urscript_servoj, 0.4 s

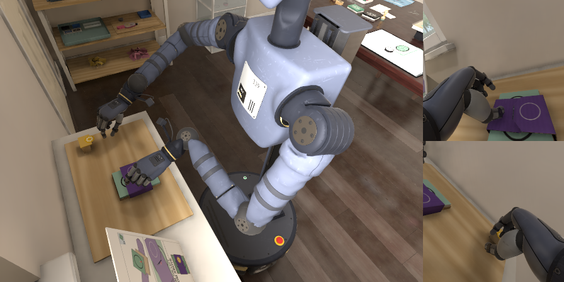R joints 21 65 -45 109 33 -18 30, 542 -255 69, 39 20 -90, 80 42 44, 9, tips 15 30 125, 15 63 125, 6 44 74, -10 40 66, -22 39 59. L joints 22 6 -67 106 -45 -94 91, 487 -21 74, 56 -6 -82, -75 -45 -48, 25, tips 16 -19 124, 15 -74 125, 6 -43 75, -10 -40 67, -21 -39 60. Torso joints 648. Base. Camera 444 496 821, -26 -60 -76, -93 36 3
servoj([0.3638, 1.1298, -0.7859, 1.9096, 0.5794, -0.3162, 0.5160]) # right
rq_move(232) # right
set_thumb([0.015, 0.030, 0.125]) # right
set_index([0.015, 0.063, 0.125]) # right
set_middle([0.006, 0.044, 0.074]) # right
set_ring([-0.010, 0.040, 0.066]) # right
set_little([-0.022, 0.039, 0.059]) # right
servoj([0.3756, 0.1108, -1.1758, 1.8524, -0.7849, -1.6334, 1.5938]) # left
rq_move(189) # left
set_thumb([0.016, -0.019, 0.124]) # left
set_index([0.015, -0.074, 0.125]) # left
set_middle([0.006, -0.043, 0.075]) # left
set_ring([-0.010, -0.040, 0.067]) # left
set_little([-0.021, -0.039, 0.060]) # left
set_torso([0.648])
set_base([0.000, 0.000, 0.0000])

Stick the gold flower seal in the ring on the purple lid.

servoj([-0.0849, 0.6867, -0.2184, 1.8458, -0.0186, -0.2207, 0.6659]) # right
set_thumb([0.015, 0.030, 0.124]) # right
set_index([0.015, 0.064, 0.125]) # right
set_middle([0.006, 0.044, 0.075]) # right
set_ring([-0.010, 0.040, 0.067]) # right
set_little([-0.021, 0.039, 0.059]) # right
servoj([0.3761, 0.1109, -1.1753, 1.8536, -0.7847, -1.6344, 1.5929]) # left
set_thumb([0.015, -0.019, 0.124]) # left
set_index([0.015, -0.075, 0.125]) # left
set_ring([-0.010, -0.040, 0.066]) # left
